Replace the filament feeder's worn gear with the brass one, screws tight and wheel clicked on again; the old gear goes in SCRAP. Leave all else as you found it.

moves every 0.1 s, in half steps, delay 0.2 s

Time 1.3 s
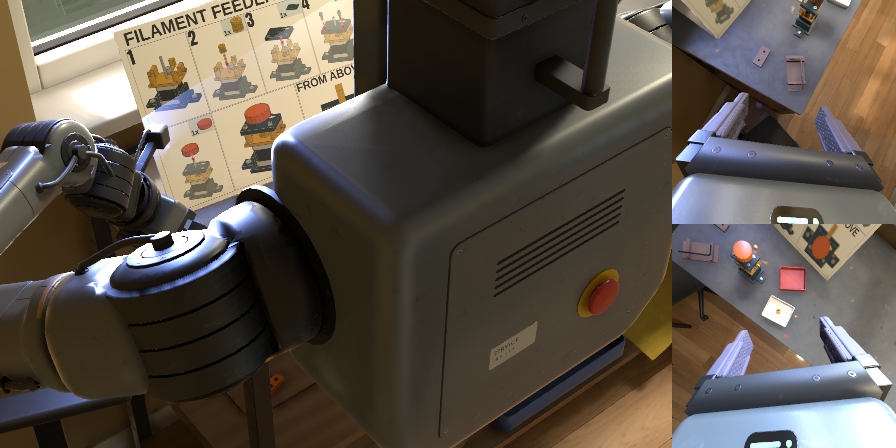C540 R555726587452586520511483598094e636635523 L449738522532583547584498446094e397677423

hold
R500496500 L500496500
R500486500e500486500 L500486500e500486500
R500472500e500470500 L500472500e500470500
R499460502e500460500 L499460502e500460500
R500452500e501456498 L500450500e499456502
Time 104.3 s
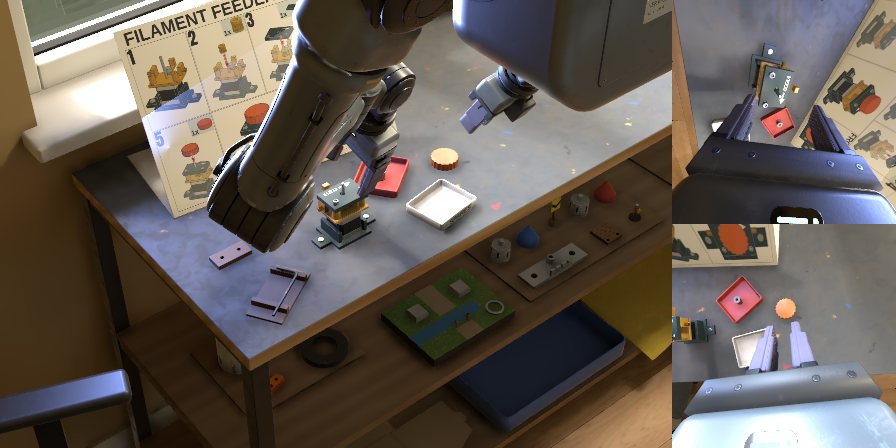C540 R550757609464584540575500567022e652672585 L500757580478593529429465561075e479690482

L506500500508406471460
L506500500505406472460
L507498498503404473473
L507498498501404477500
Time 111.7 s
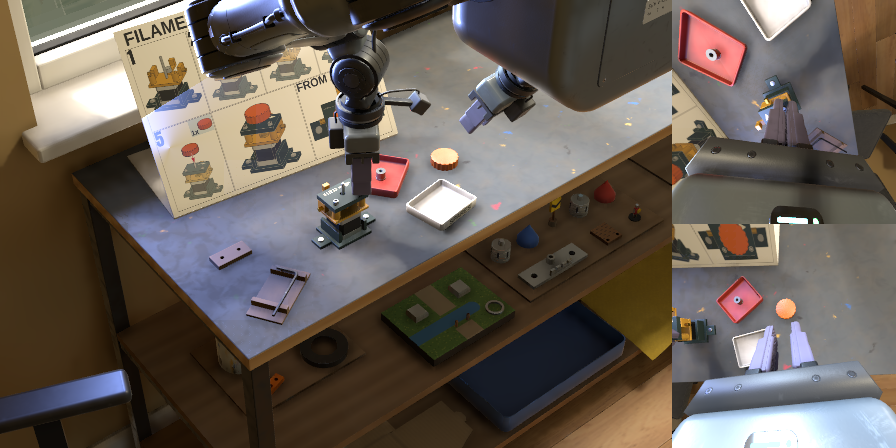C540 R550756609464584540575500567022e652672585 L505765579500600500499500400006e469662524

L500502500500502500500
hold
hold
hold
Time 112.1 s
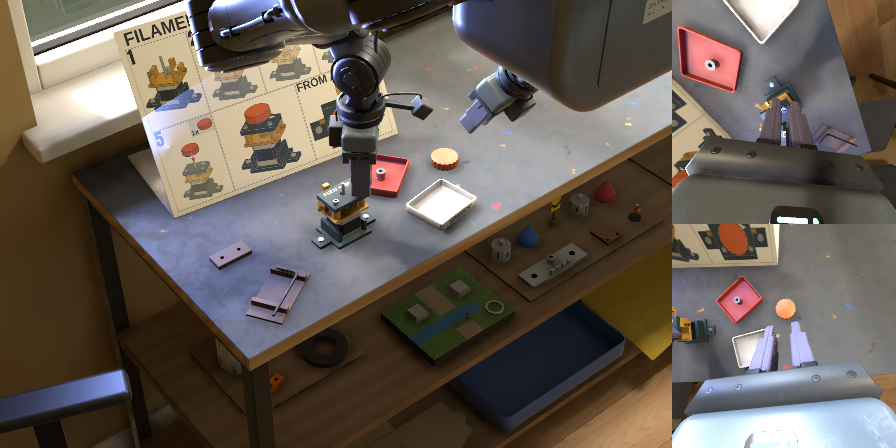C540 R550756609464584540575500567022e652672585 L505765579500600500491500400013e470661525

L500500500500476500500
L500500500500448500500
L498500499500420500500
L500500500500398500500
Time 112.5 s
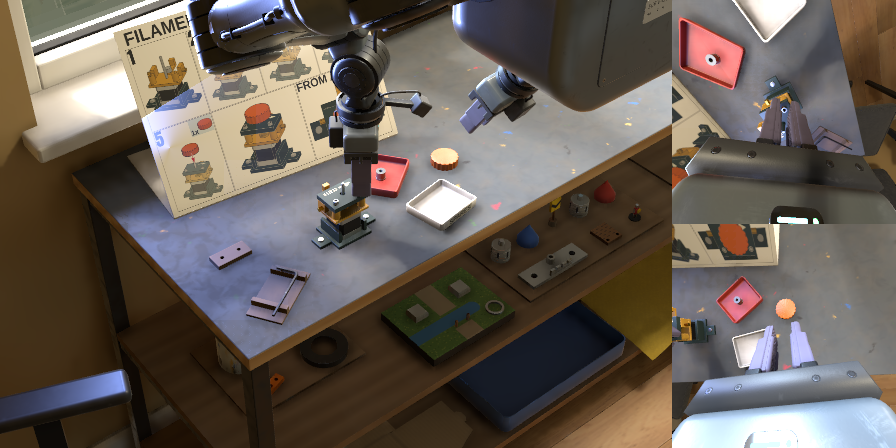C540 R550756609464584540575500567022e652672585 L505765579500600500503500400013e470661525

L500500500500388500500
L500500500500388500500
L500500500500388500500
L500502500500388500500
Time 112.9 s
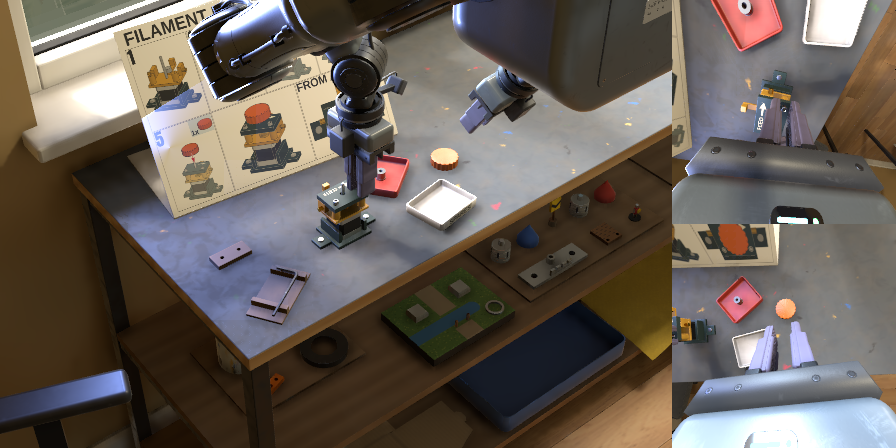C540 R550756609464584540575500567022e652672585 L505765579500600500572500431013e471667521

L500502500500388500500
L500500500499388502500
L500500500499388502500
L502500501500388500500
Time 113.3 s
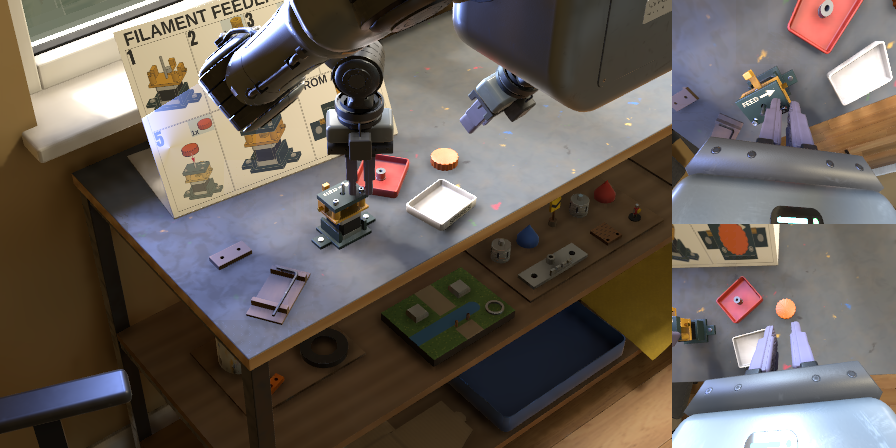C540 R550756609464584540575500567022e652672585 L505765579500600500599500510013e474673516

L500500500500388500500e528532472
L500500500500388500500
L501502498500388500500
L500500500499388502500
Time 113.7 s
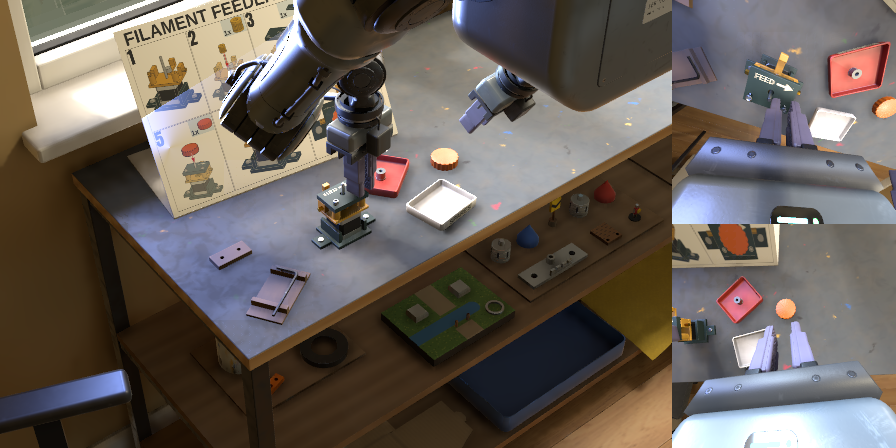C540 R550756609464584540575500567022e652672585 L505765579500600500557500582013e479679511

L502500501499388502500
L502500501502388501500
L500502500502388501500
L500500500500388500500
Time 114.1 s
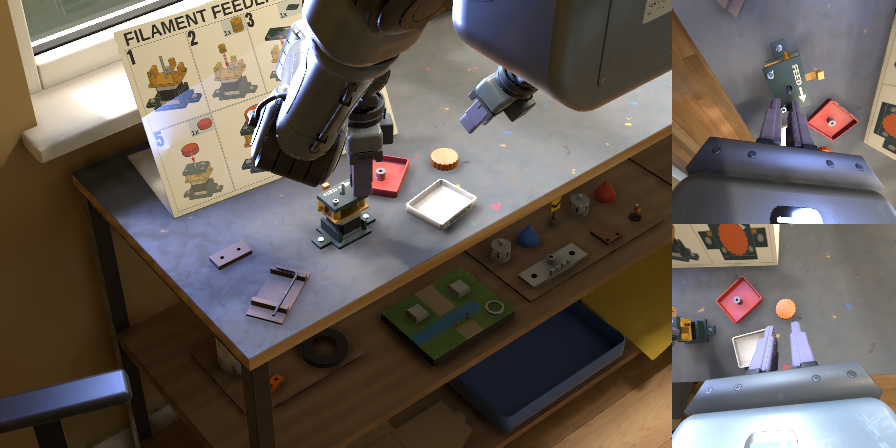C540 R550756609464584540575500567022e652672585 L505765579500600500474500597013e487685505

L500500500500388500500
L500500500500388500500
L500500500500388500500
L499500502499390502500
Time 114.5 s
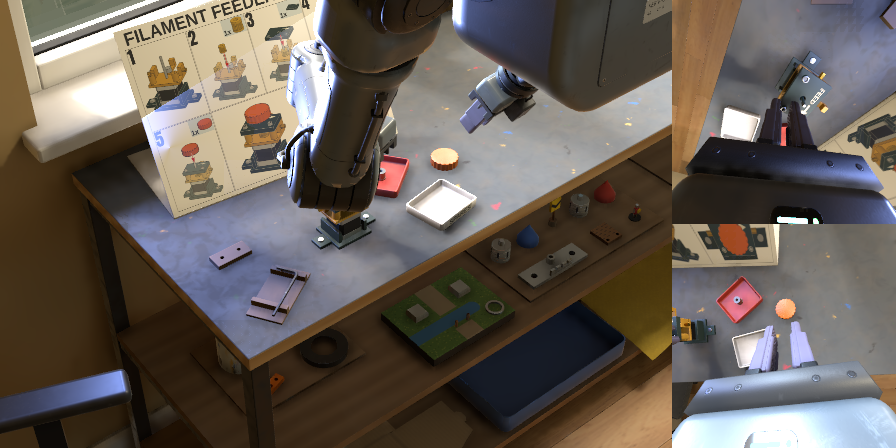C540 R550756609464584540575500567022e652672585 L505765579501600500410500543013e496690498

L500500500499390502500
L500500500502388501500
L500500500502388501500
L500500500499390502500
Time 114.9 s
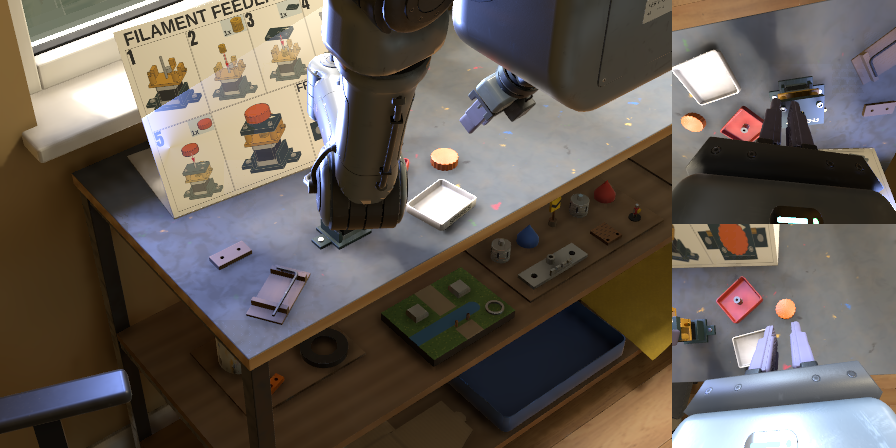C540 R550756609464584540575500567022e652672585 L505765579500600500409500459013e504693493

L499500502499388502500
L499500502502388501500
L500500500502390501500
L501500498499396502487
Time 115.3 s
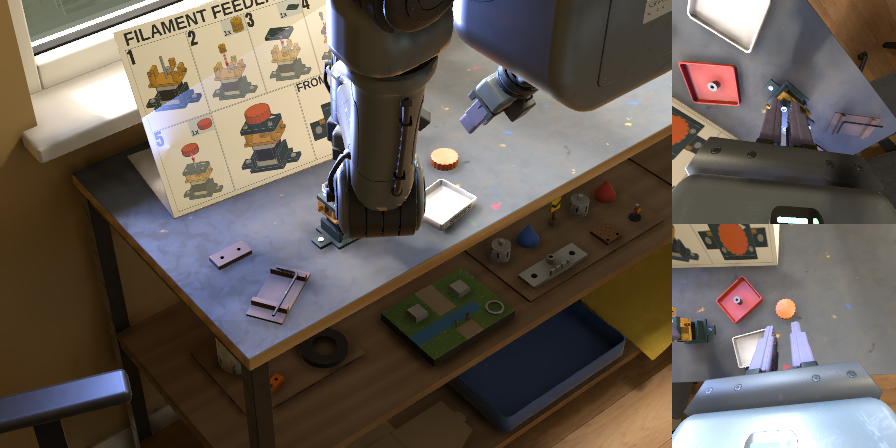C540 R550756609464584540575500567022e652672585 L505765579500600500472500404013e509694491

L500500500499424502500
L499500502500458500500
L500500500500482500500
hold
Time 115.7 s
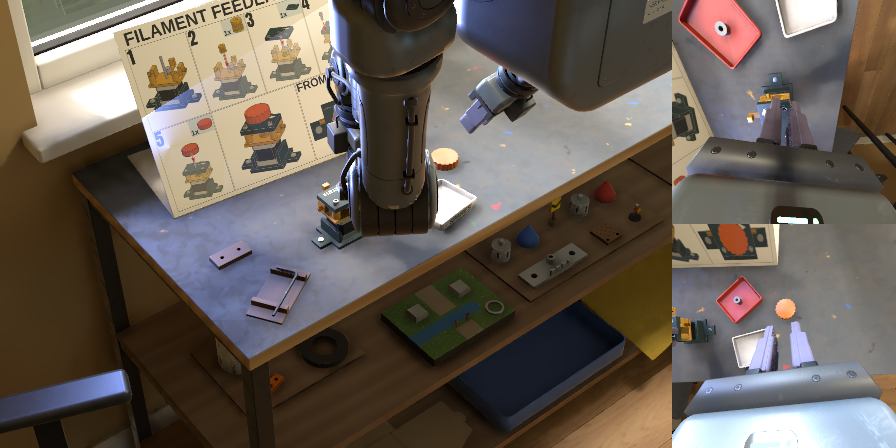C540 R550756609464584540575500567022e652672585 L505765579500600500538500407013e512694491

hold
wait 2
L499500502500524500500
L499500502500552500500
L499500502500580500500
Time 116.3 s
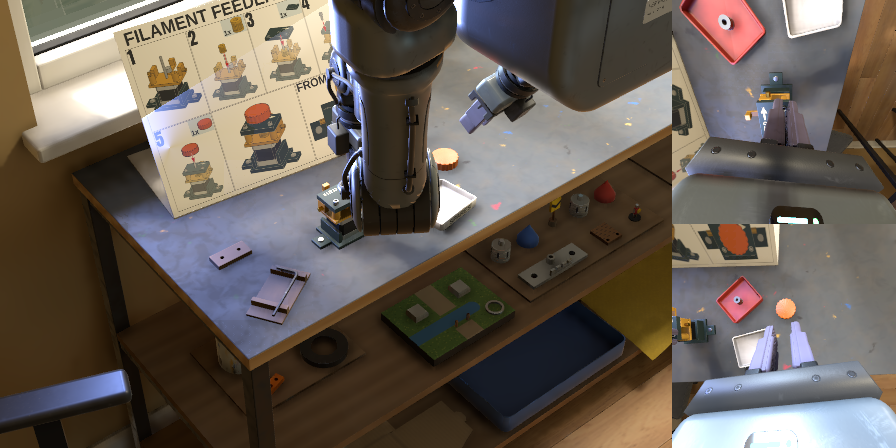C540 R550756609464584540575500567022e652672585 L505765579500600500542500409007e513694492

L499500502502602501500
L500500500502612501500
L500500500500614500500
L500500500500614500500
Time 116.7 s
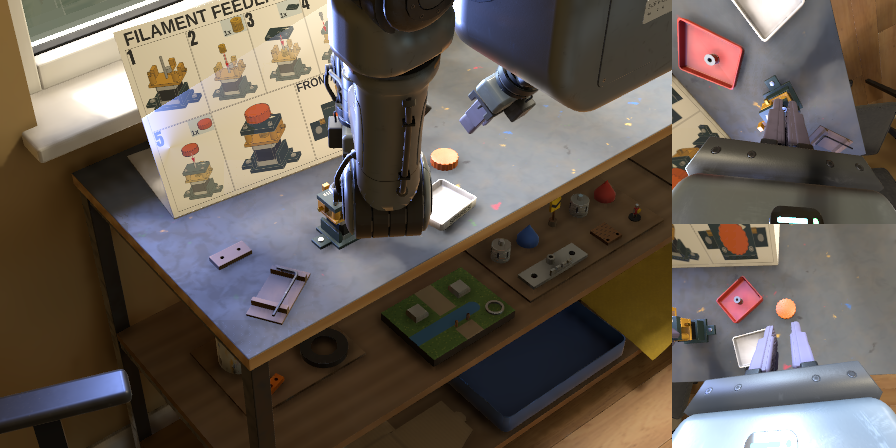C540 R550756609464584540575500567022e652672585 L505765579500600500486500401007e510694490

L500500500500614500500
L500500500499612502500e470494515
L500500500499614502500
L498500499500614500500
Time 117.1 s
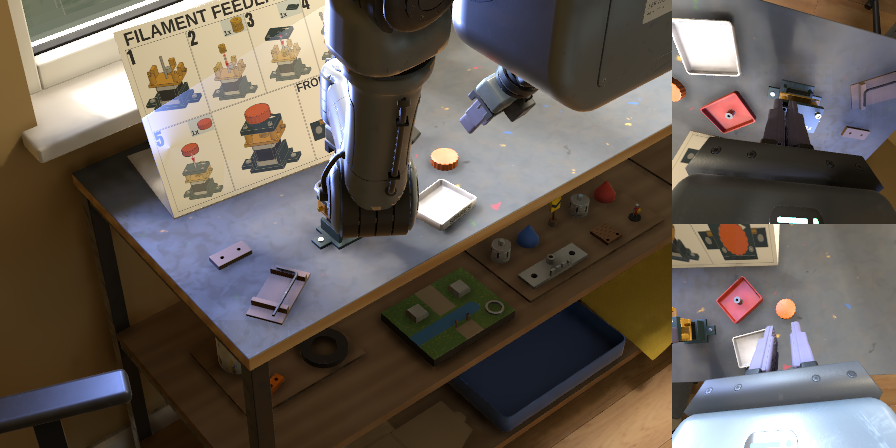C540 R550756609464584540575500567022e652672585 L505765580501600500416501446007e506694491

L498500499500614500500
L498500499499614502500
L498500499501614503500
L498500499501614503500
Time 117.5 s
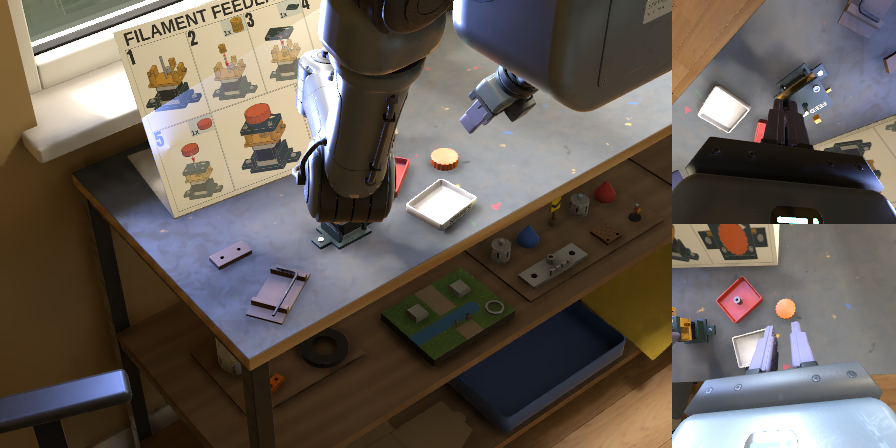C540 R550756609464584540575500567022e652672585 L505765580501600500404501529007e500692496

L498500499499614502500
L498500499499612502500
L497500501500612500500
L497500501500614500500
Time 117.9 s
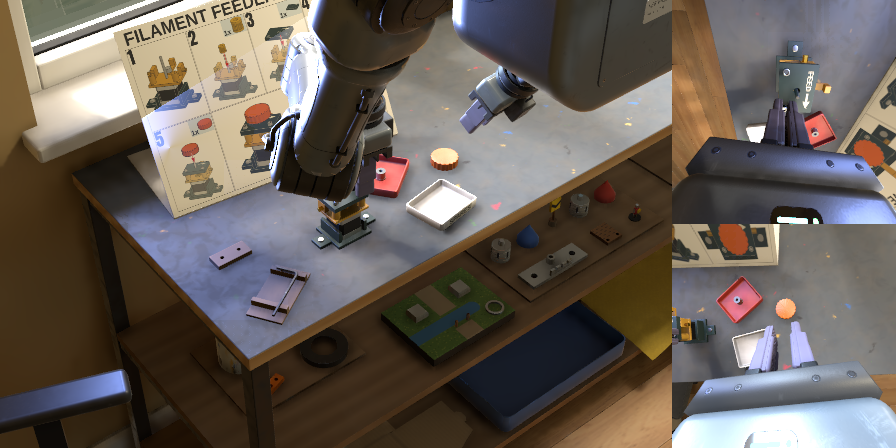C540 R550756609464584540575500567022e652672585 L506765579500600500461500592007e490687502

L497500501500614500500
L497500501502614501500
L497500501502614501500
L497500501502612501500
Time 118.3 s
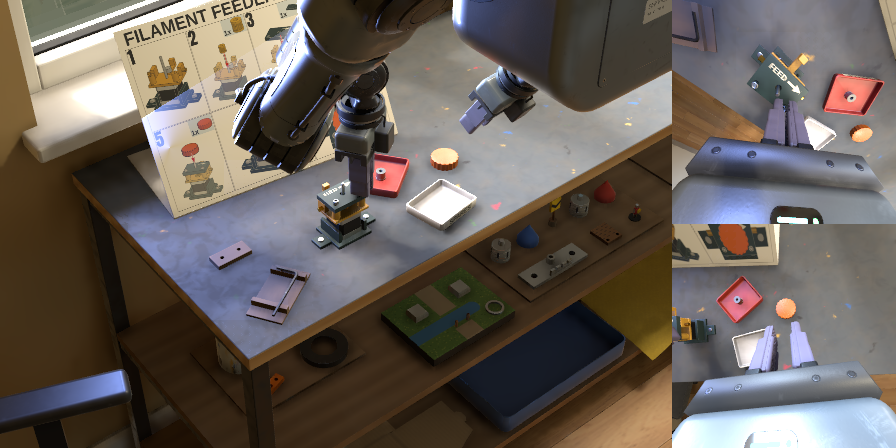C540 R550757609464584540575500567022e652672585 L506765579501600500544500590007e481681509

L497500501502612501500
L497500501501614503500
L499500502499614502500
L499500502500614500500
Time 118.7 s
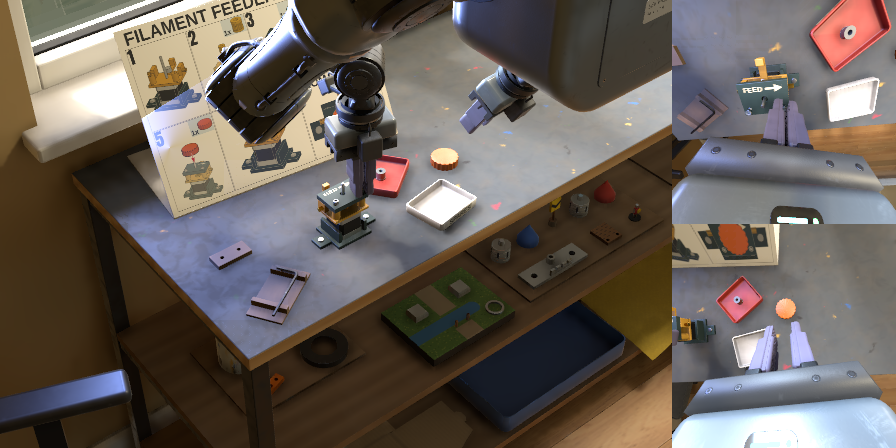C540 R550757609464584540575500567022e652672585 L505766579501600500597499525007e475674514

L499500502500614500500e487474519
L499500502502612501500
L499500502500612500500
L499500502500612500500
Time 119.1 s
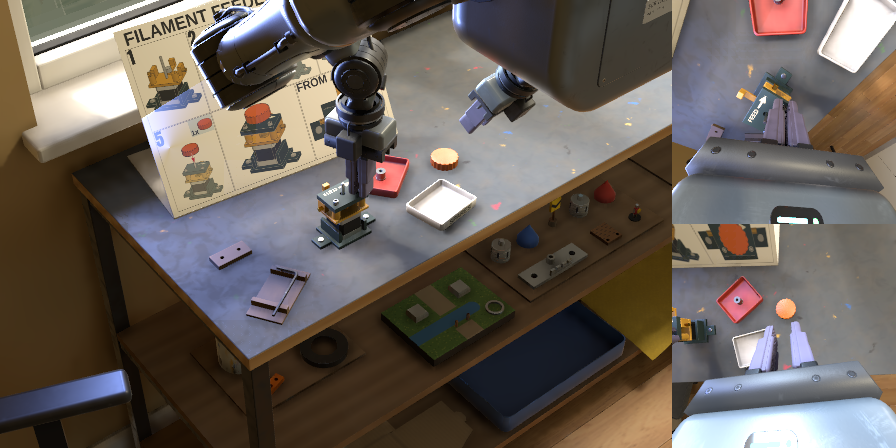C540 R550756609464584540575500567022e652672585 L505766579500600500581500442007e472668520

L499500502500606500510
L502500501500576500506
L500500500500544500500
L500500500500518500500
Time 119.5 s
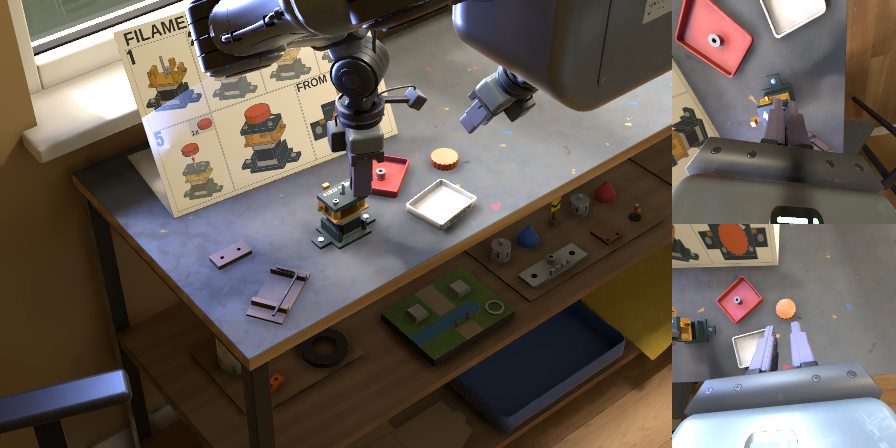C540 R550757609464584540575500567022e652672585 L505766579500600500511500401007e470661525

L500500500500504500500
hold
hold
hold
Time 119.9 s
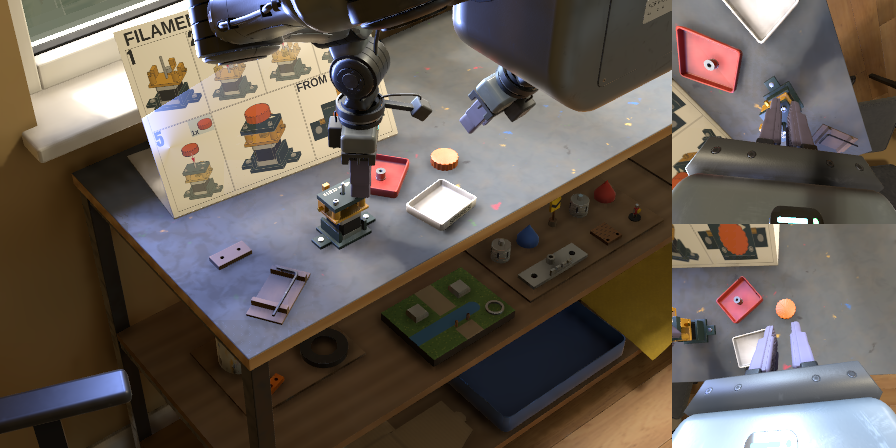C540 R550756609464584540575500567022e652672585 L505766579500600500491500400013e469659526

hold
L500500500500476500500
L500500500500448500500
L500500500500420500500
L500500500500398500500
L500500500500390500500
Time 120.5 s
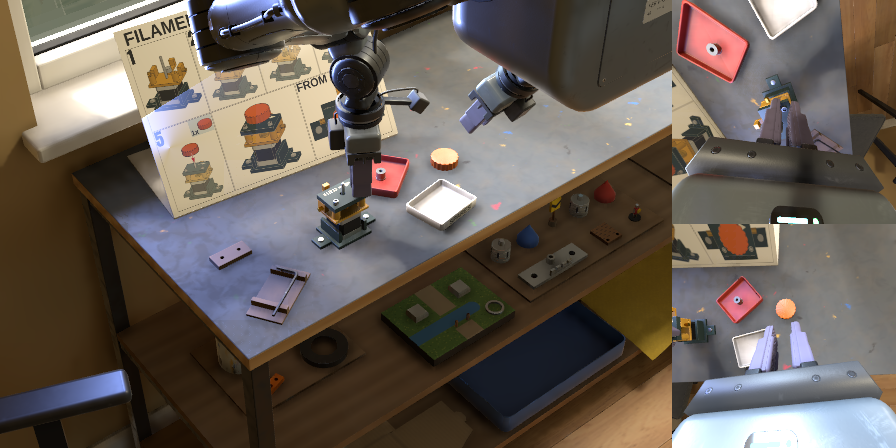C540 R550756609464584540575500567022e652672585 L505766579500600500518500402013e470661525

L500500500500388500500
L500500500500388500500
L500500500499388502500
L500502500499388502500
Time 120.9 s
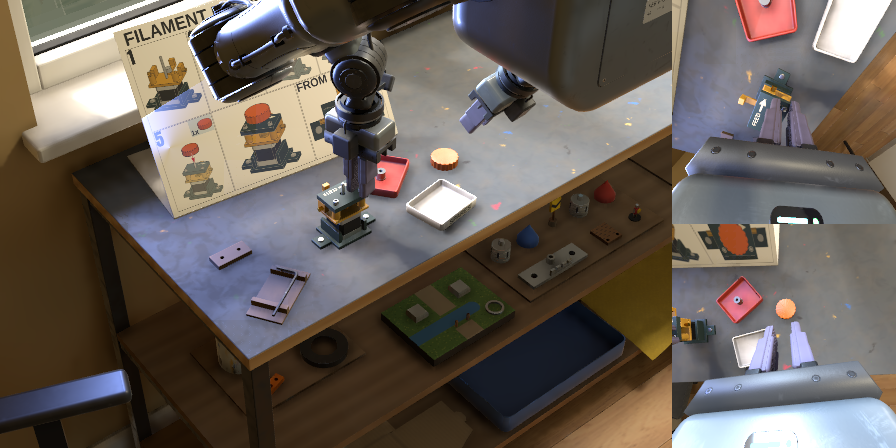C540 R550756609464584540575500567022e652672585 L505765579500600500585500448013e471667520

L502502501500388500500
L500500500500388500500
L500500500500388500500
L502500501500388500500e527532471
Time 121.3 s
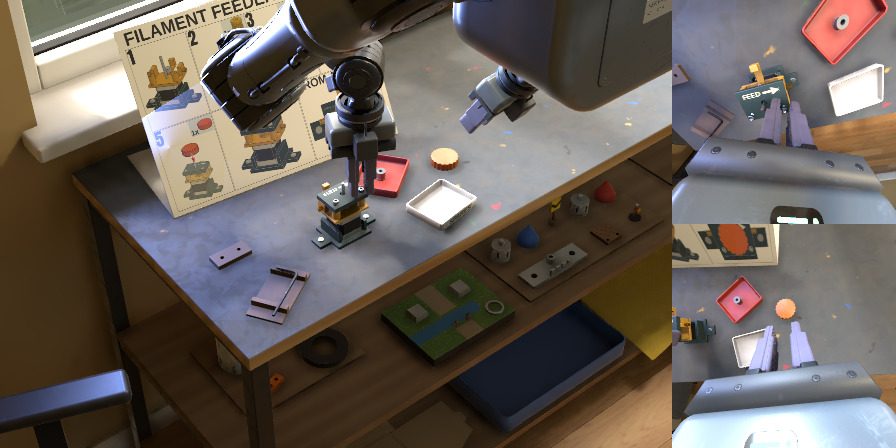C540 R550756609464584540575500567022e652672585 L505766579500600500595500531013e474673516

L502500501499388502500
L501500498499388502500
L500500500502388501500
L500502500502388501500
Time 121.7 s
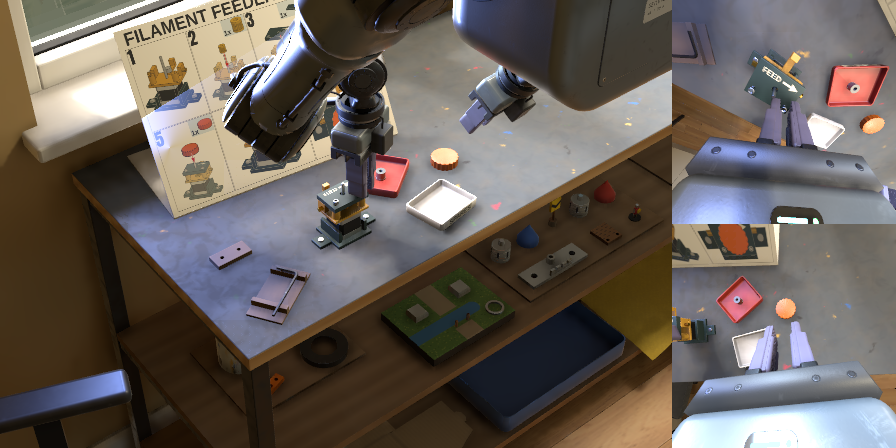C540 R550756609464584540575500567022e652672585 L505765579500600499538500592013e480679511

L500502500500388500500
L500500500500388500500
L500500500500388500500
L500500500500388500500
